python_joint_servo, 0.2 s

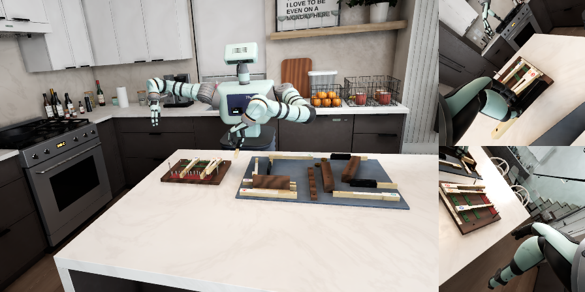R joints 135 119 -118 122 116 -70 33, 408 -392 1121, 0 0 -100, 97 25 0, 81, tips 13 -10 103, 20 89 104, 5 90 105. L joints 75 40 -44 81 125 -94 -8, 534 56 1047, -1 0 -100, -5 100 0, 6, tips 12 -30 104, 19 -49 105, 5 -48 105. Torso joints 262. Base. Camera 1669 329 1450, -90 -28 -33, -27 96 -8
right.servo_j([2.349, 2.082, -2.055, 2.131, 2.022, -1.217, 0.568])
right.gripper.move(0.081)
right.move_thumb(0.013, -0.010, 0.103)
right.move_index(0.020, 0.089, 0.104)
right.move_middle(0.005, 0.090, 0.105)
left.servo_j([1.314, 0.695, -0.769, 1.408, 2.177, -1.645, -0.134])
left.gripper.move(0.006)
left.move_thumb(0.012, -0.030, 0.104)
left.move_index(0.019, -0.049, 0.105)
left.move_middle(0.005, -0.048, 0.105)
torso.move(0.262)
base.move(0.000, 0.000, 0.000)

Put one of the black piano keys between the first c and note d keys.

right.servo_j([2.349, 2.082, -2.056, 2.130, 2.022, -1.216, 0.567])
right.move_thumb(0.012, -0.010, 0.103)
right.move_middle(0.006, 0.090, 0.105)
left.servo_j([1.372, 0.594, -0.791, 1.295, 2.153, -1.648, -0.168])
left.gripper.move(0.000)
left.move_thumb(0.012, -0.040, 0.101)
left.move_index(0.019, -0.045, 0.103)
left.move_middle(0.005, -0.041, 0.102)
